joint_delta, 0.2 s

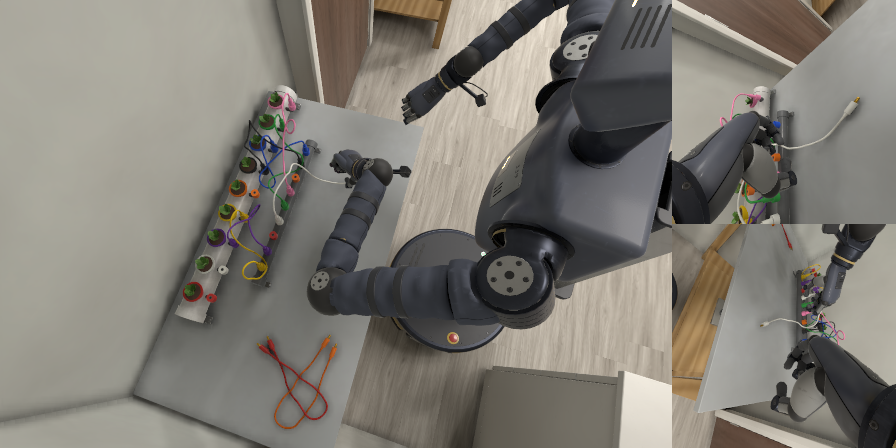R joints 57 85 -100 128 31 -18 -3, 383 -282 141, 40 -15 -91, 34 94 0, 11, tips 18 28 106, 18 66 108, 6 43 74, -10 40 66, -21 39 60. L joints 62 22 -97 106 17 -66 41, 487 -13 128, 32 25 -91, -62 78 0, 11, tips 18 -29 106, 18 -66 108, 6 -44 74, -10 -41 66, -21 -39 59. Torso joints 781. Base. Camera 249 414 1106, 19 -28 -94, -90 -43 -5

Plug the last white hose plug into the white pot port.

R500500500500500500500499t500500500i500500499m500500500r500500500l501500499 L467456534463534498540499t500500500i500500500m500500500l500501500 B500500500
